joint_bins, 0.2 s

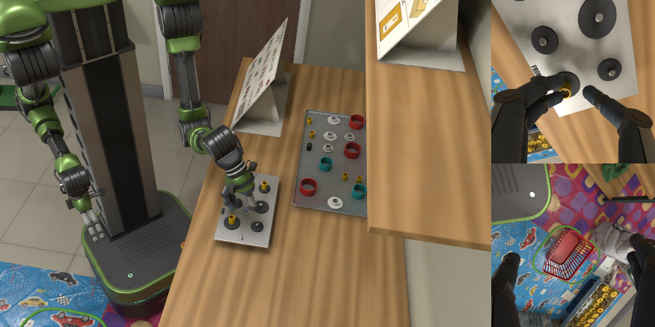R joints 1 -46 126 0 -100 -1, 173 -220 687, 34 0 -94, 94 0 34, 126, tips 0 -75 146, 12 74 147, -12 74 147. L joints -15 13 119 -22 -96 -155, 532 141 919, 1 0 -100, 94 33 1, 22, tips 0 20 145, 12 -19 146, -12 -19 147. Torso joints 560. Base. Camera 1244 -374 2012, -56 42 -72, 57 82 3

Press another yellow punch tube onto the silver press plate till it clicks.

128 128 128 128 128 128 255 128 128 128 128 128 128 128 128 128 148 129 127 130 128 124 48 128 128 128 128 128 128 128 128 128 128 128 128 128
